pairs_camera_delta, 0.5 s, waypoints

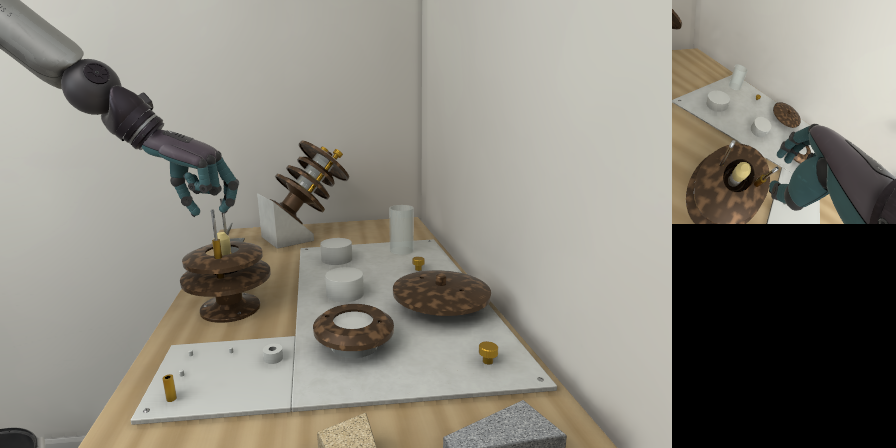R -207 -30 737, 15 92 36, 99 -16 0, 33, tips 15 23 124, 23 71 126, 6 71 125, -10 41 65, -22 39 58. Base. Camera 1197, -5 -96 -28

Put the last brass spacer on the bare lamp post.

position x=-10 y=+126 z=-134 rotation rx=+4.2 ry=+31.6 rz=+10.4 grip=+1 thumb thumb_x=+0 thumb_y=+0 thumb_z=+0 index index_x=+0 index_y=+0 index_z=+0 middle middle_x=+0 middle_y=+0 middle_z=+0 ring ring_x=+0 ring_y=-1 ring_z=+1 little little_x=+0 little_y=+0 little_z=+1
